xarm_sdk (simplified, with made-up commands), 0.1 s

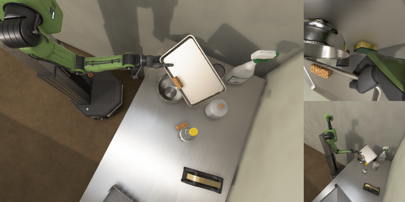R 656 -156 153, 84 -29 46, 54 42 -73, 0, tips 15 41 124, 21 54 126, 4 52 125, -12 50 122. Camera 543 -582 1024, 1 26 -97, 100 0 1
arm.set_servo_cartesian([655.8, -155.8, 152.5, -58.0, 30.6, -91.0])
arm.set_gripper_position(0)
arm.move_thumb(15.3, 40.9, 123.8)
arm.move_index(20.7, 53.9, 125.6)
arm.move_middle(4.1, 52.5, 125.3)
arm.move_ring(-12.2, 50.0, 122.0)

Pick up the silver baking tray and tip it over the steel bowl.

arm.set_servo_cartesian([656.2, -153.1, 151.2, -60.7, 25.6, -91.3])
arm.set_gripper_position(3)
arm.move_thumb(17.2, 80.0, 99.7)
arm.move_index(18.7, 24.1, 108.4)
arm.move_middle(4.8, 41.9, 119.4)
arm.move_ring(-11.4, 45.4, 119.9)
